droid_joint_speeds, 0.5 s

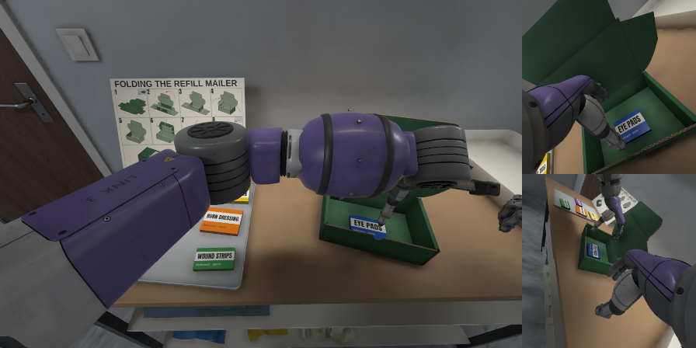R joints 89 77 -62 76 123 -74 -70, 482 -419 134, 4 8 -100, 46 88 9, 64, tips 15 7 124, 21 86 126, 4 86 126, -13 88 121. L joints 106 -5 -86 78 44 -87 81, 531 -168 111, -1 0 -100, -100 4 1, 90, tips 15 6 125, 21 -100 125, 4 -99 125, -12 -100 121. Torso joints 434. Base. Head 14 42. Camera 166 20 474, 72 18 -67, 24 -97 0

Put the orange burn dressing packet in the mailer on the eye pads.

[0.00, 0.00, 0.00, 0.00, 0.00, 0.00, 0.00, 0.33, 0.000, 0.000, 0.000, 0.000, 0.000, 0.000, 0.000, 0.000, 0.000, 0.000, 0.000, 0.000, -0.01, 0.70, 0.00, 0.93, 0.03, -0.24, 0.26, 0.06, 0.000, 0.000, 0.000, 0.000, 0.000, 0.000, 0.000, 0.000, 0.000, 0.000, 0.000, 0.000, 0.000, 0.000, 0.000, 0.000, 0.00, 0.00]
